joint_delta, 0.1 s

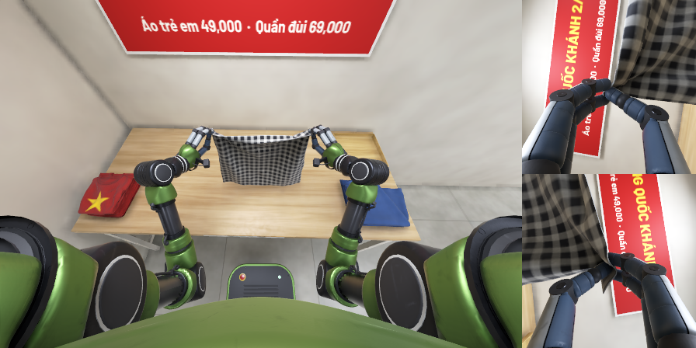R joints 15 -1 138 35 -89 -28, 568 -188 1274, 87 47 12, -11 -5 99, 0, tips 0 -4 141, 12 4 144, -12 5 143. L joints 14 -2 138 34 -89 -27, 565 187 1271, 88 -46 11, 10 -5 -99, 0, tips 0 4 141, 12 -6 144, -12 -5 144. Torso joints 727. Base. Head 0 57. Camera 102 0 1719, 54 0 -84, 0 -100 0

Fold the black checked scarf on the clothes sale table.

R505484502506504489501t500519487i500484491m500484492 L506483502504507487500t500479487i500518491m500517492 B500500500
